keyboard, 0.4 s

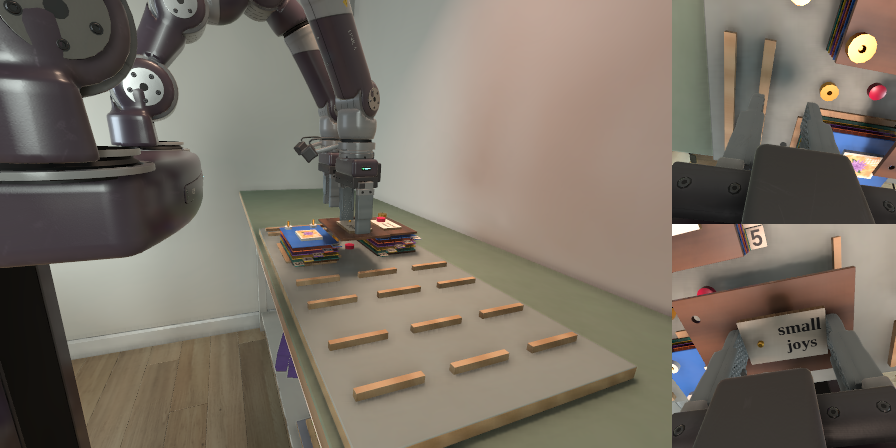R 40 155 594, 1 100 0, 33 0 -95, 73. L -7 154 799, -1 100 0, 33 0 -94, 36. Base. Camera 261, 1 26 97, 100 -3 0

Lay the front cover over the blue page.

R> a69 f3 w20 x3
